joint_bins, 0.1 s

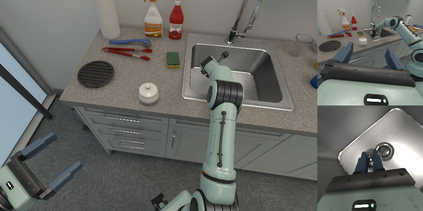R joints 37 39 -8 63 128 -30 70, 380 -715 843, 16 -65 -74, -97 -24 0, 19. L joints -21 -15 -23 129 67 65 53, 264 62 1139, 23 -96 -13, -97 -22 -11, 94. Torso joints 283. Camera 13 -42 1554, 45 -33 -83, -59 -80 0

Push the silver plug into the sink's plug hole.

130 129 128 128 128 130 127 1 128 128 128 128 128 128 128 255 128
